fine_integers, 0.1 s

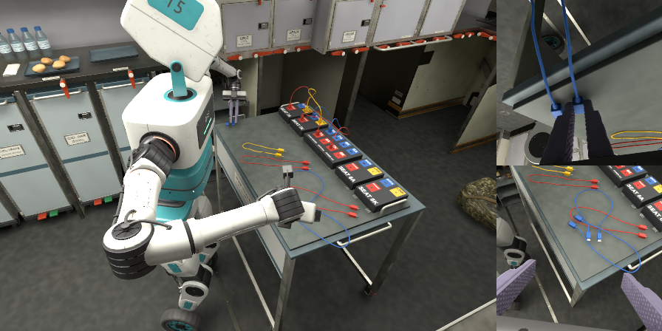R 429 -228 1068, 6 62 -78, 99 -10 0, 128. L 121 605 833, 6 -65 -76, 100 9 0, 15. Base. Camera 387 -817 1728, -10 76 -64, 99 14 1
42908,-22804,106802,-19312,-17455,-6824,12800,12074,60508,83303,17194,18819,-6324,1479,0,0,0

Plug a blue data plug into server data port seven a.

42907,-22808,106801,-19312,-17455,-6824,12800,12883,59279,84216,17198,18833,-6320,0,-1,3,-3
